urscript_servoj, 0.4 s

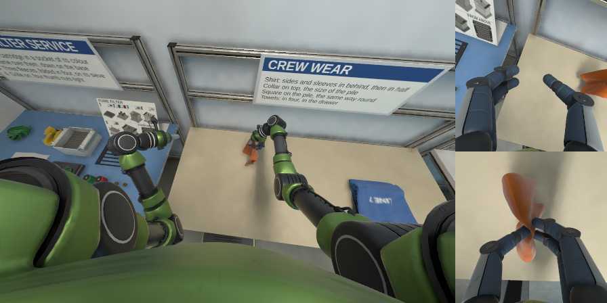R joints -3 27 62 40 -91 86, 622 -122 982, 0 0 -100, 12 -99 0, 1, tips 0 -9 143, 12 9 146, -12 8 146. L joints 31 -3 137 54 -103 87, 481 318 1226, 60 8 -79, 21 -97 6, 39, tips 0 29 146, 12 -27 146, -12 -27 147. Torso joints 824. Base. Head 6 60. Camera 100 7 1812, 49 5 -87, 10 -100 0
servoj([-0.0510, 0.4773, 1.0766, 0.6957, -1.5966, 1.5052]) # right
rq_move(253) # right
set_thumb([0.000, -0.009, 0.143]) # right
set_index([0.012, 0.009, 0.146]) # right
set_middle([-0.012, 0.008, 0.146]) # right
servoj([0.5361, -0.0605, 2.3974, 0.9484, -1.7999, 1.5194]) # left
rq_move(177) # left
set_thumb([0.000, 0.029, 0.146]) # left
set_index([0.012, -0.027, 0.146]) # left
set_middle([-0.012, -0.027, 0.147]) # left
set_torso([0.824])
set_base([0.000, 0.000, 0.0000])
set_head([0.0985, 1.0506])

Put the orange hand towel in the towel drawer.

servoj([-0.0505, 0.4794, 1.0632, 0.6967, -1.5882, 1.4981]) # right
rq_move(255) # right
set_thumb([0.000, 0.018, 0.125]) # right
set_index([0.012, -0.017, 0.132]) # right
set_middle([-0.012, -0.017, 0.132]) # right
servoj([0.5340, -0.0681, 2.3918, 0.9446, -1.7905, 1.5088]) # left
rq_move(176) # left
set_thumb([0.000, 0.029, 0.145]) # left
set_index([0.012, -0.028, 0.146]) # left
set_torso([0.834])
set_base([0.000, 0.000, 0.0001])
set_head([0.0959, 1.0506])
